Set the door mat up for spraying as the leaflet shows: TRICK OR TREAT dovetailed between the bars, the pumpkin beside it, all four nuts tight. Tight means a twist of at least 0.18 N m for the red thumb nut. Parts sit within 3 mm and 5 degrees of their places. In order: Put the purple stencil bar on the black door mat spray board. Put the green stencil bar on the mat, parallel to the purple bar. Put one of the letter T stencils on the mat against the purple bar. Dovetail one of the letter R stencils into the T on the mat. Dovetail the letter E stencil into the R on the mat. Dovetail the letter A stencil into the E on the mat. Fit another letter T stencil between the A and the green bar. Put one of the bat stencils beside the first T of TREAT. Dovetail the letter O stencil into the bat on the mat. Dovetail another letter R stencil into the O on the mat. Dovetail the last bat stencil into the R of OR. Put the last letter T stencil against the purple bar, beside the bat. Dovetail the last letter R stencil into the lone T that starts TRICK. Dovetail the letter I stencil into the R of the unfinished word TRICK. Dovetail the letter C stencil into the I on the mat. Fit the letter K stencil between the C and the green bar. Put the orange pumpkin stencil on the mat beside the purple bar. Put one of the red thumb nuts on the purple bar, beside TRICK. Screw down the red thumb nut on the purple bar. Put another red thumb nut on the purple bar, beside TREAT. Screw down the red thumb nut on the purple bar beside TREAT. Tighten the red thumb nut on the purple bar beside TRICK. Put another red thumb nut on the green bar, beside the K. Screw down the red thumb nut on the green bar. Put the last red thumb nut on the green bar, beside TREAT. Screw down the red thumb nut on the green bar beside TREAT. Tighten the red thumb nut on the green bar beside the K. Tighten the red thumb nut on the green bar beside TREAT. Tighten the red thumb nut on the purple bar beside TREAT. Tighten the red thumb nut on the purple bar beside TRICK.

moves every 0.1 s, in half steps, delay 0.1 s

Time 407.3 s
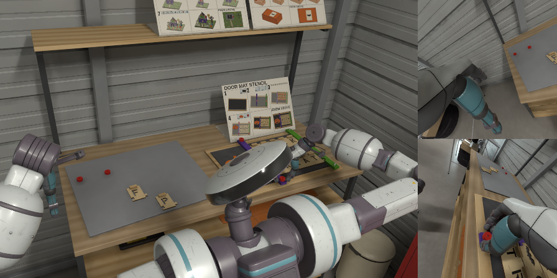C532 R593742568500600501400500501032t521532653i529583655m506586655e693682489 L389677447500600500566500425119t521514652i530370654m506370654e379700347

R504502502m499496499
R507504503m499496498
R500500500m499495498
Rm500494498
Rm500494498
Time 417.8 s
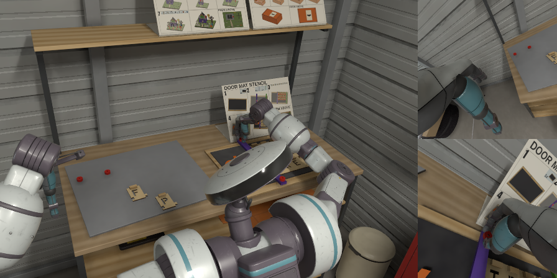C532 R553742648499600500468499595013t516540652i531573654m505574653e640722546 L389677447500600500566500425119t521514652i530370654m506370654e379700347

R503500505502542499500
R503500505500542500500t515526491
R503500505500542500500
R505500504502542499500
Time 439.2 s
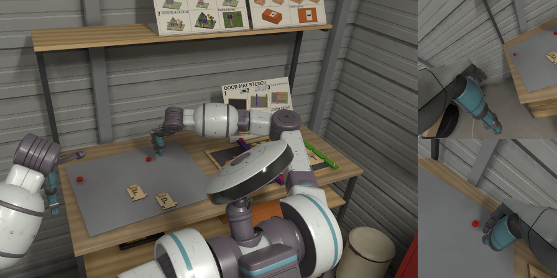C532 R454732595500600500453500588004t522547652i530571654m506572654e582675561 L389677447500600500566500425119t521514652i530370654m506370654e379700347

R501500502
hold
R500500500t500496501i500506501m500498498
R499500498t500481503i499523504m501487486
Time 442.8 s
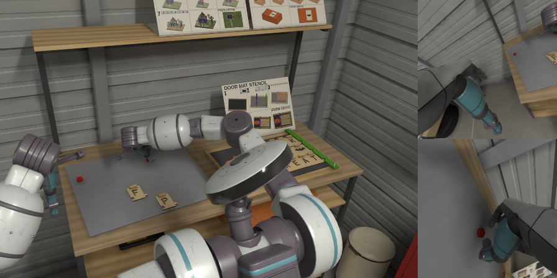C532 R442746605553581525459499591020t524530633i525586635m508554593e535673551 L389677447500600500566500425119t521514652i530370654m506370654e379700347

R503512501504498495500
R500512500
R500512500
R500512500
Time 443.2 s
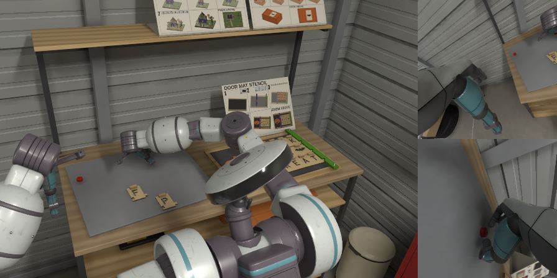C532 R443749605555579528457497590020t524530633i525586635m508554593e534675550 L389677447500600500566500425119t521514652i530370654m506370654e379700347

R500512500
R500510500
R500500500
hold
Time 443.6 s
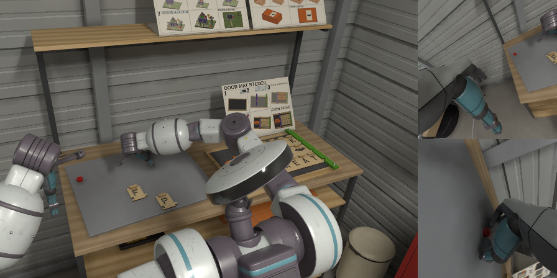C532 R443750605555579528457497590020t524530633i525587635m508554593e534676551 L389677447500600500566500425119t521514652i530370654m506370654e379700347

hold
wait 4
R500502500t500502500i500498500
Rt500505500i500495500
hold
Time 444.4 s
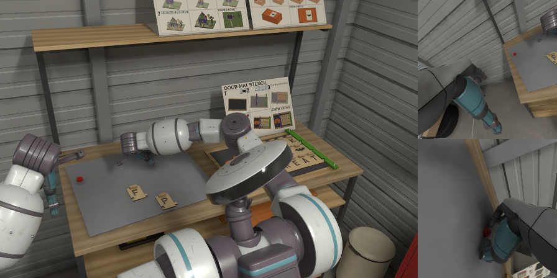C532 R443750605555579528457497590020t524530633i525586635m508554593e534676551 L389677447500600500566500425119t521514652i530370654m506370654e379700347

Ri500495500
Rt500502500i500495500
Ri501495500
Rt500502500i501495500
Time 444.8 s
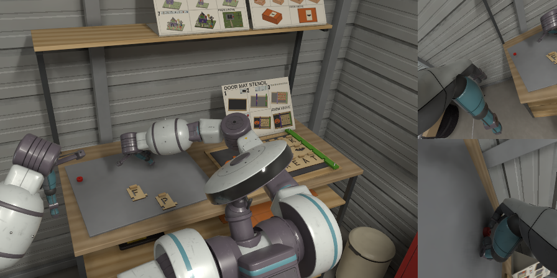C532 R443750605555579528457497590012t524535633i526581635m508554593e534676551 L389677447500600500566500425119t521514652i530370654m506370654e379700347

Rt500503500i501495500
Rt500500499i500499499
Rt500502498i500498498m500500497
Ri500497498m500499496
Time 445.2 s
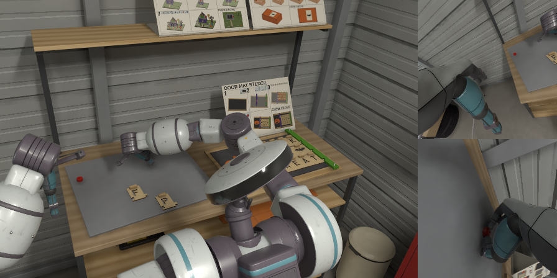C532 R443750605555579528458497590010t524536634i526578636m508554593e534676551 L389677447500600500566500425119t521514652i530370654m506370654e379700347

Rt501504499i501496499
Rt500502500m500500496
R499498498t501503499m500500496
R499496498m500500496
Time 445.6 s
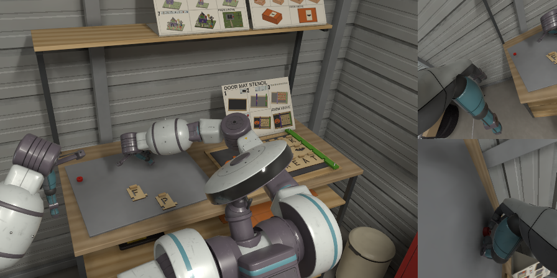C532 R443750605555579528457497590009t524536633i527577635m508554589e534676551 L389677447500600500566500425119t521514652i530370654m506370654e379700347

R498490501m500500496
R500484500t500502500i500498500m500500496
R500484500t500501500m500501498
R500486500m500501500
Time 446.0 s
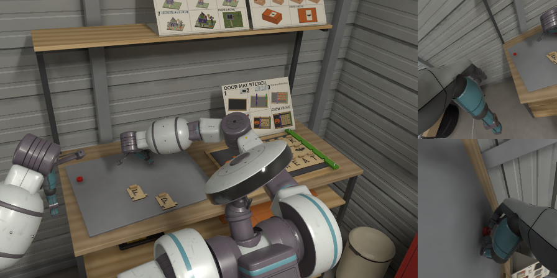C532 R443748605555579528457497590009t525536633i527577635m509554583e534675550 L389677447500600500566500425119t521514652i530370654m506370654e379700347

Rm500501502
hold
R501500502
hold
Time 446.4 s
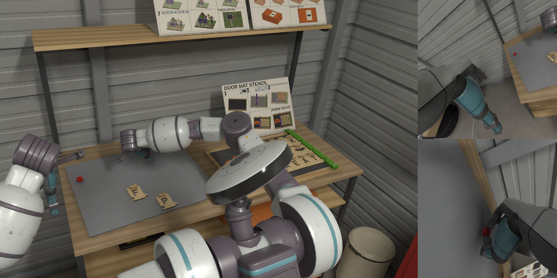C532 R443747605555579528457497590010t524536633i526577635m508555584e535674550 L389677447500600500566500425119t521514652i530370654m506370654e379700347

R500500500
hold
R500502500
R500502500
R500502500
hold
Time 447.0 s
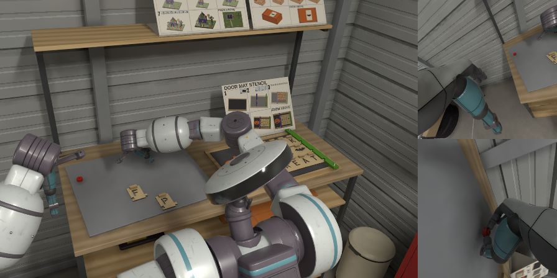C532 R443747605555579528457497590010t524536633i526577635m508555584e535674550 L389677447500600500566500425119t521514652i530370654m506370654e379700347

hold
R501500502497500507500
R501500502493500516500
R505498501490500525500
R507496503487500532500e561500524
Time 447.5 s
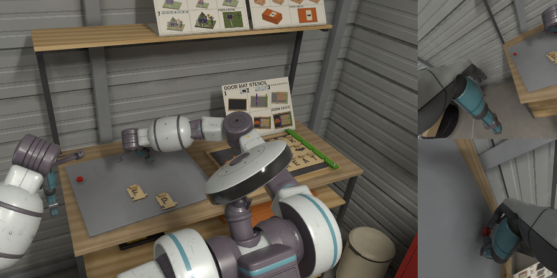C532 R442747605550582526458497591010t524536633i526577635m508555584e538675552 L389677447500600500566500425119t521514652i530370654m506370654e379700347

R508498505485500533500
R507498503483500534500
R505500501484500535500t500503499i500497499
R507500503484500535500m500500499
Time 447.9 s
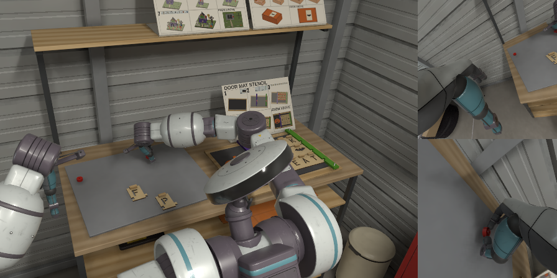C532 R443747605530594517458497591010t524536633i526577635m508555584e551677557 L389677447500600500566500425119t521514652i530370654m506370654e379700347

R507502503483500534500t500504499i501496499m500500498e567524518
R505502504484500535500i501496498m500500497
R504504502484500535500m500500497
R504504502484500535500t500505498i500495498m500501497e566536511
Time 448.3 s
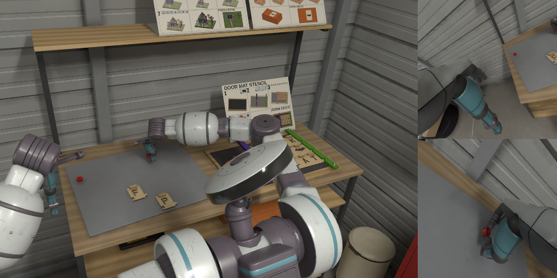C532 R443748605504600506459496591009t524536633i527577635m509555582e565682561 L389677447500600500566500425119t521514652i530370654m506370654e379700347

R504504502484500535500
R505502501484500535500
R505504501483500534500e559540504
R504504502483500534500
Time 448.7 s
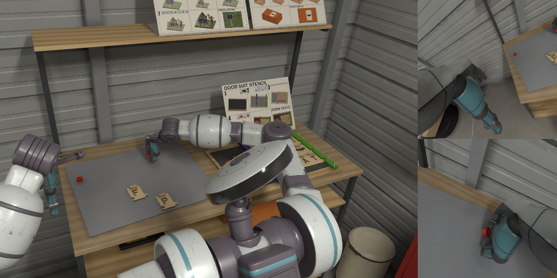C532 R442748605479598495460496592009t524536633i526576635m509556580e578690563 L389677447500600500566500425119t521514652i530370654m506370654e379700347

R501506502484500535500
R504508502484500535500e553548498
R504506502484500535500e547546497
R503506501484500535500
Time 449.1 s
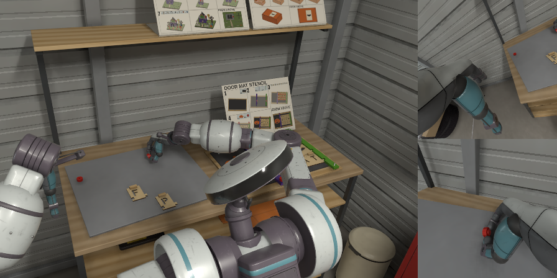C532 R442749605456588484461497592009t524536633i526576635m509556579e589699563 L389677447500600500566500425119t521514652i530370654m506370654e379700347

R503508501484500535500
R501508502484500535500
R500508500487500529500e524540493
R501506502491500520500e517524494
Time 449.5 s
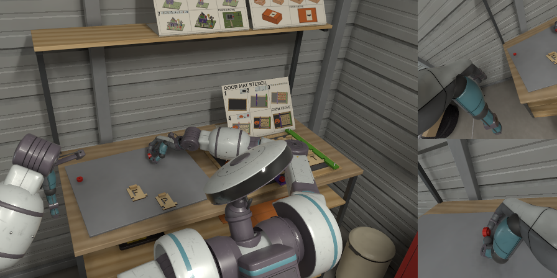C532 R441749605435572475462497592009t524536633i526576635m509556579e597710561 L389677447500600500566500425119t521514652i530370654m506370654e379700347

R500502500496500512500t501504499i500496499m500500499
Rt501503499i500498499m500499501
Rm500499503
Rm500499504
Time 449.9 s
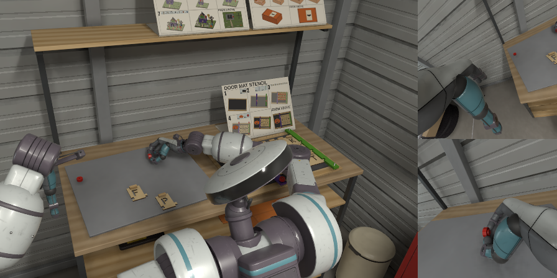C532 R441749604428564472462497592010t524536633i526577635m509556579e600714561 L389677447500600500566500425119t521514652i530370654m506370654e379700347

Rm500500504
R500504500
R500506500
R500508500
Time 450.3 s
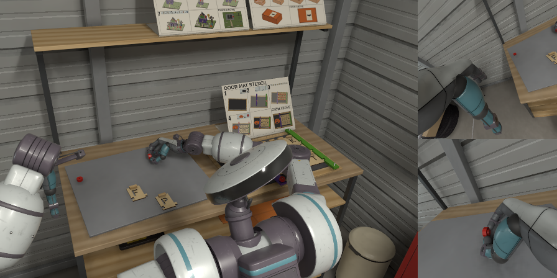C532 R441750605428564472462497592009t524536633i526577635m509555584e600714561 L389677447500600500566500425119t521514652i530370654m506370654e379700347

R500508500
R500508500
R500506500
R500506500
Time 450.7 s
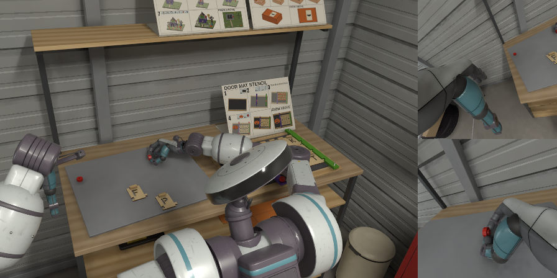C532 R441751605428564472462497592009t524536633i526577635m509555584e600715560 L389677447500600500566500425119t521514652i530370654m506370654e379700347

R500508500
R500500500i501496499
hold
R498500501m500500499
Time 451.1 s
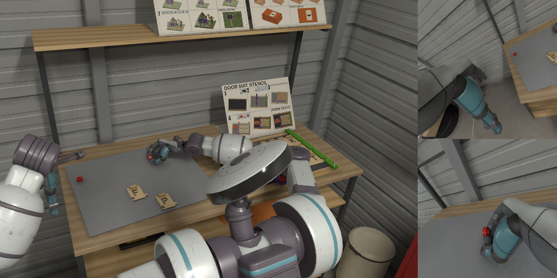C532 R441752604429564472462497592009t525536633i526577635m508555584e600715560 L389677447500600500566500425119t521514652i530370654m506370654e379700347

hold
hold
hold
Rt500502500i500498500
Rt500501500i500499500
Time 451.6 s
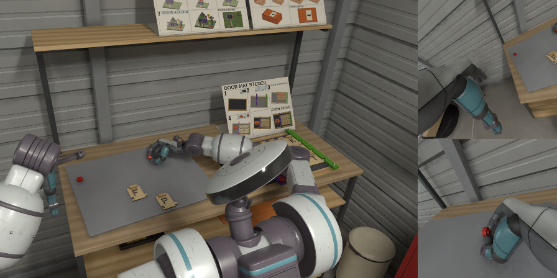C532 R441751605428564472462497592009t525536633i527577635m508555583e600715560 L389677447500600500566500425119t521514652i530370654m506370654e379700347

Rt500499500i500501500
hold
Rt500498499i500501499
Rt500498500i500501500
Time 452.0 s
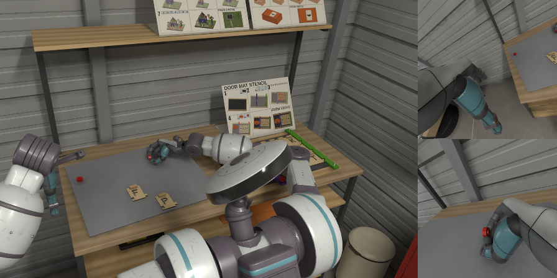C532 R441751605428564472462497592011t525535633i526578636m508555583e600715560 L389677447500600500566500425119t521514652i530370654m506370654e379700347

Rt500494500i499505499m500500501
Rt500492500i499510499m500500503
Rt500493500i499509500m500501506
Rm500501507
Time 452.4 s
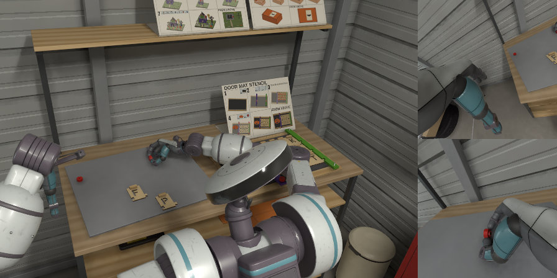C532 R441751605428564472462497592019t525529633i526583635m508555584e600715560 L389677447500600500566500425119t521514652i530370654m506370654e379700347

Rm500500506
Rm500500506
R500500500501500497500m500499506
R500498500504500491500m500499505
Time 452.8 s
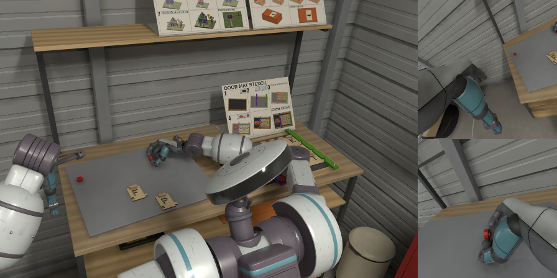C532 R441751605428564473462497592026t525526633i525589635m508555592e600715560 L389677447500600500566500425119t521514652i530370654m506370654e379700347

R497496499507500481500t499501500
R496492498511500472500m500500499
R496488498513500468500t500502500m500500496
R497490499515500467500e463446509
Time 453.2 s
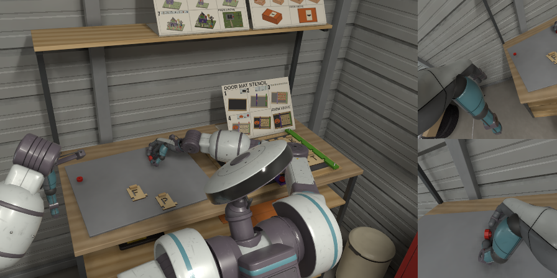C532 R441751605437574476462497592025t524526633i525589635m508554597e596710562 L389677447500600500566500425119t521514652i530370654m506370654e379700347

R497492499517500466500t500501500e458444507
R497490499516500465500
R496492498514500466500
R497494499514500466500
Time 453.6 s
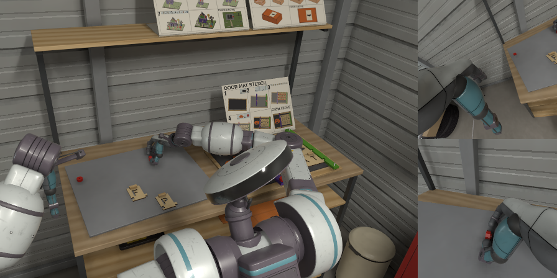C532 R442750605457589485461496592023t524528633i525589635m508554593e588700563 L389677447500600500566500425119t521514652i530370654m506370654e379700347

R497494499515500467500
R495492499515500467500e444452497
R495494499514500466500e442450493
R495494499516498465500
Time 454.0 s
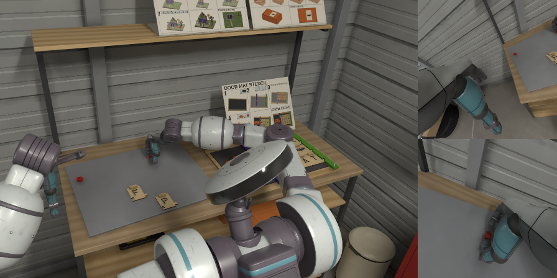C532 R442749605480598495460496592023t524528633i525589635m508554593e578691563 L389677447500600500566500425119t521514652i530370654m506370654e379700347

R496494498517500466500
R495496496515500467500
R495494499515500467500
R495496499514500466500e433466482
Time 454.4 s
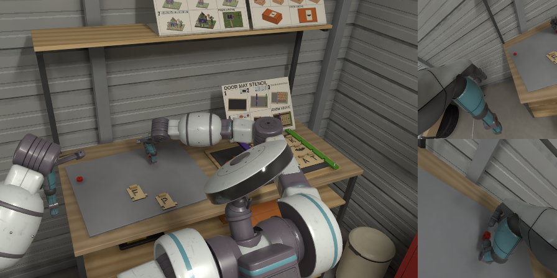C532 R442748605504600506459496591023t524528633i525589635m508554593e565683561 L389677447500600500566500425119t521514652i530370654m506370654e379700347

R495496499515500467500
R495496499517500466500
R496498498517500466500
R496498498515500467500
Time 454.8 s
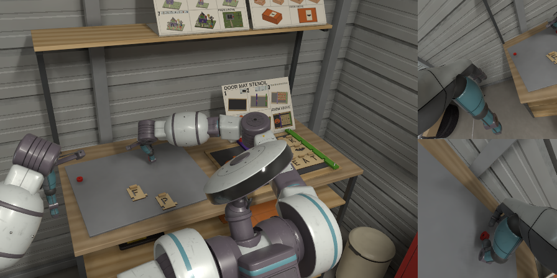C532 R442747606528594517458496591023t524528633i525589635m508554593e551677557 L389677447500600500566500425119t521514652i530370654m506370654e379700347

R493500497515500467500
R495500499514500466500e433486471
R495500499513500471500
R496498498511500477500
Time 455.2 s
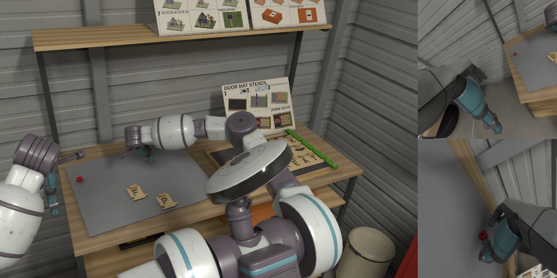C532 R443746606550582526458497590023t524528633i525589635m508554593e538675552 L389677447500600500566500425119t521514652i530370654m506370654e379700347

R499502498507500484500
hold
hold
hold
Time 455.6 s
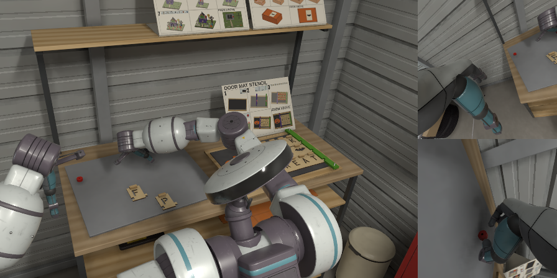C532 R443745606560574530457498590023t524528633i525589635m508554593e531674549 L389677447500600500566500425119t521514652i530370654m506370654e379700347

hold
R503506498500492500500i500499499
R510514496500488500500t500503500i500497499m500500498
R512516497500490500500t500501500i500498500m500500499
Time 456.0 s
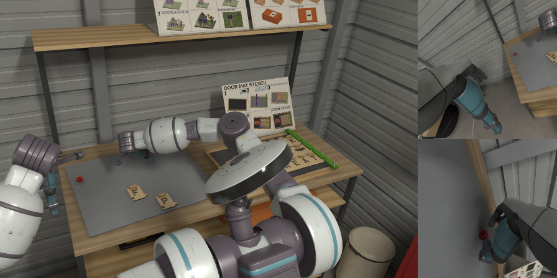C532 R443746605559574532454498589023t524528633i525588635m508554593e532674549 L389677447500600500566500425119t521514652i530370654m506370654e379700347

R506514499t500501500i500499500
R500512500t500503499i500497499m500500498
R499512498t500501500i499500500m500500501
Ri500501500
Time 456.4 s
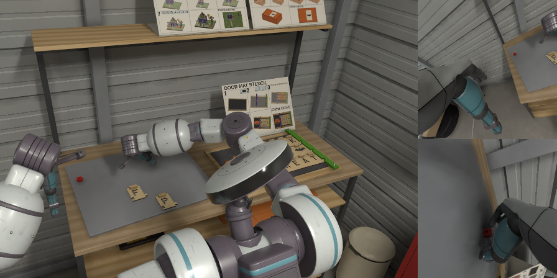C532 R444749605558574534451498587019t524531633i525585634m508554591e535675551 L389677447500600500566500425119t521514652i530370654m506370654e379700347

Rt500499501i500502501
Rt500501500i500499500
Rt500504500i500495500
Rt500505500
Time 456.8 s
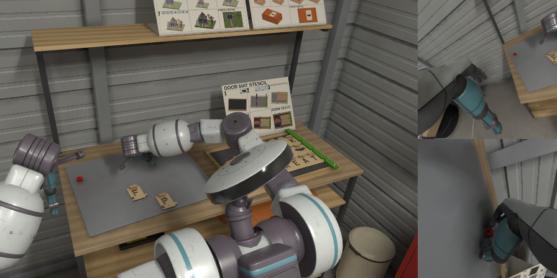C532 R444750605558574534451498587019t524531633i525586635m508554593e535676551 L389677447500600500566500425119t521514652i530370654m506370654e379700347

Ri501495500
Ri501495500
Rt500501500
Rt500502500i500496500
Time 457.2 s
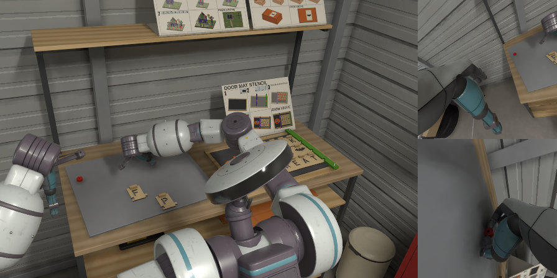C532 R444750605558574534451498587011t524535633i526579635m508554593e535676551 L389677447500600500566500425119t521514652i530370654m506370654e379700347

Rt500503500i500499500
Rt500500499
Rt500501499i500497499m500500497
Rt501503498i501495498m500499496
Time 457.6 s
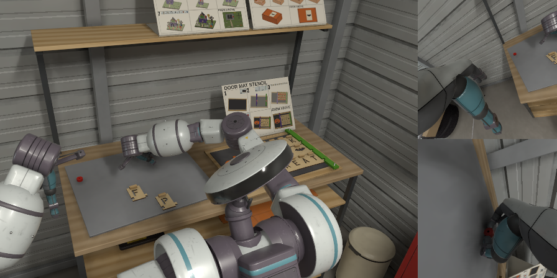C532 R444750605558574534451498587010t524536633i526578635m508554593e535675551 L389677447500600500566500425119t521514652i530370654m506370654e379700347

hold
Rt501505498i501495498m500500496
R500498500t500505499m500500496
R500494500m500500496
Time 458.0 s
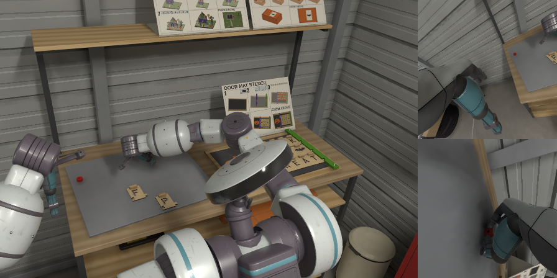C532 R444750605558574534451498587008t525537633i527576635m508554587e535675551 L389677447500600500566500425119t521514652i530370654m506370654e379700347

R500490500m500500496
R500490500
R500494500m500500496
hold
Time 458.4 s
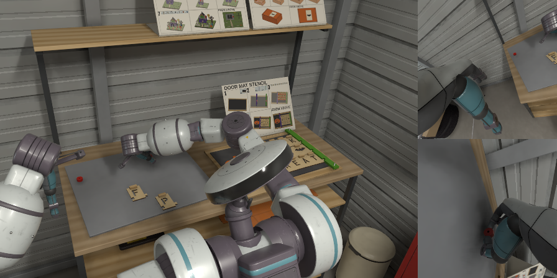C532 R444748605558574534451498587008t524537633i527576635m509554583e535675551 L389677447500600500566500425119t521514652i530370654m506370654e379700347

Rm500501497
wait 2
Rm500501499
R500500500498500504500e507490500
R500498500495500510500e520494506
